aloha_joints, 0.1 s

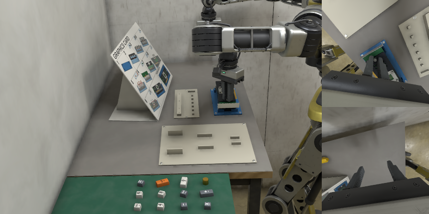R joints 93 32 -97 67 -85 86 -83, 560 -215 121, 0 0 -100, -88 -48 0, 67. L joints 101 45 -117 131 -97 71 157, 315 155 65, 0 0 -100, 95 -30 0, 13. Torso joints 435. Base. Camera -186 1391 722, 48 -75 -46, -86 -51 -7
[1.765, 0.792, -2.046, 2.282, -1.691, 1.231, 2.747, 0.12, 1.624, 0.559, -1.700, 1.176, -1.491, 1.493, -1.456, 0.61, 0.435, 0.000, 0.000, 0.000]

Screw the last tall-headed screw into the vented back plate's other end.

[1.761, 0.791, -2.041, 2.281, -1.691, 1.234, 2.796, 0.12, 1.624, 0.559, -1.700, 1.176, -1.491, 1.493, -1.456, 0.61, 0.435, 0.000, 0.000, 0.000]
